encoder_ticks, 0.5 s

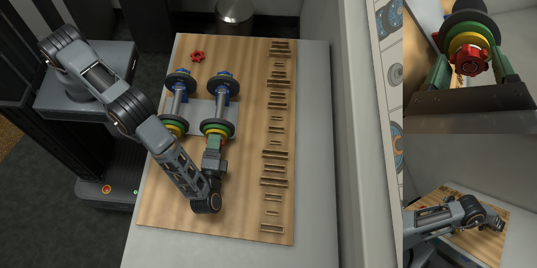R joints 39 82 60 60 112 -57, 500 -157 95, 4 100 0, 0 0 100, 67. Torso joints 541. Base. Camera 575 -585 1006, -12 45 -89, 99 12 -7
2487,2978,2726,2734,3318,1398,67,541,0,0,2048

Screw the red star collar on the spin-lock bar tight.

2487,2977,2726,2734,3317,1396,28,541,0,0,2048
